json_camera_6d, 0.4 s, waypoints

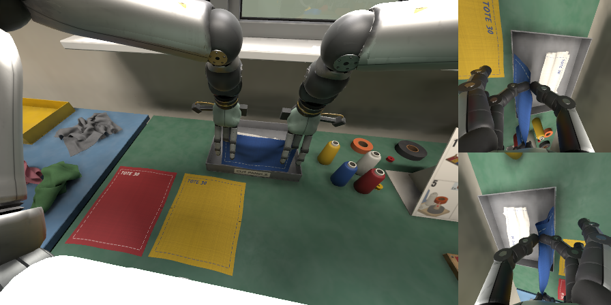R 197 -44 533, 5 43 90, -16 90 -41, 0, tips 0 -1 144, 23 78 145, 0 15 144, -23 78 145. L 0 -69 558, 4 42 91, 15 -90 41, 0, tips 0 1 143, 23 -78 145, 0 -15 144, -23 -88 141. Base. Camera 1373, 0 -66 -75
{"right": {"position": [0.197, -0.044, 0.533], "rotation": [0.986, 0.124, -0.114, -0.160, 0.896, -0.414], "gripper": 0.000, "thumb": [0.000, -0.001, 0.144], "index": [0.023, 0.078, 0.145], "middle": [0.000, 0.015, 0.144], "ring": [-0.023, 0.078, 0.145]}, "left": {"position": [0.000, -0.069, 0.558], "rotation": [-0.987, -0.120, 0.105, 0.153, -0.898, 0.412], "gripper": 0.000, "thumb": [0.000, 0.001, 0.143], "index": [0.023, -0.078, 0.145], "middle": [0.000, -0.015, 0.144], "ring": [-0.023, -0.088, 0.141]}, "base": [0.000, 0.000, 0.000]}

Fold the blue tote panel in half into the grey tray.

{"right": {"position": [0.201, -0.092, 0.576], "rotation": [0.986, 0.126, -0.112, -0.155, 0.940, -0.305], "gripper": 0.000, "thumb": [0.000, 0.018, 0.131], "index": [0.023, 0.078, 0.144], "middle": [0.000, -0.012, 0.130], "ring": [-0.023, 0.078, 0.145]}, "left": {"position": [0.004, -0.116, 0.600], "rotation": [-0.987, -0.119, 0.107, 0.146, -0.942, 0.302], "gripper": 0.000, "thumb": [0.000, -0.017, 0.132], "index": [0.023, -0.078, 0.145], "middle": [0.000, 0.011, 0.130], "ring": [-0.023, -0.087, 0.141]}, "base": [0.000, 0.000, 0.000]}
